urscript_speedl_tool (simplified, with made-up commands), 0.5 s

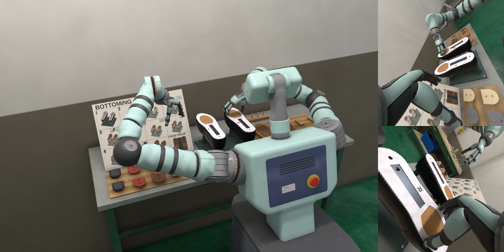R 189 753 1390, -9 97 24, -94 0 -33, 65, tips 13 0 104, 18 78 105, 3 79 106. L -85 664 1185, 0 100 0, -58 0 -82, 81, tips 13 10 103, 18 -89 104, 3 -90 105. Base. Camera 913, -2 51 86, 100 4 0

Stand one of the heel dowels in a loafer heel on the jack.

right: speedl(in_tool([-0.005, -0.001, -0.028, 0.00, 0.00, 0.00]), a=5)
right: rq_move(46)
right: set_thumb([0.000, 0.000, 0.000])
right: set_index([0.000, 0.000, 0.000])
right: set_middle([0.000, 0.000, 0.000])
left: speedl(in_tool([0.000, 0.000, 0.000, 0.00, 0.00, 0.00]), a=5)
left: rq_move(0)
left: set_thumb([0.000, 0.000, 0.000])
left: set_index([0.000, 0.000, 0.000])
left: set_middle([0.000, 0.000, 0.000])
set_base([0.000, 0.000, 0.000])
